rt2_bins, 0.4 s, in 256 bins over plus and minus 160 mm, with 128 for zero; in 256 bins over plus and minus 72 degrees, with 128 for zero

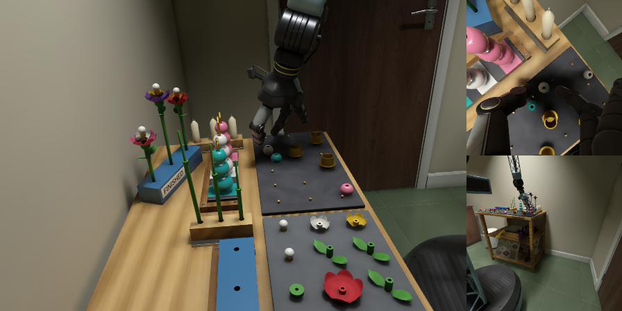R 689 62 872, 29 -17 -94, -51 -86 0, 42, tips 0 -34 176, 30 125 157, 0 31 178, -30 125 157. Base. Camera 573 910 1252, 22 -86 -46, -97 -20 -10

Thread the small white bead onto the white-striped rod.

0 128 128 123 128 128 128 188 128 129 128 128 128 128 128 127 128 128 128 128 128 128 128
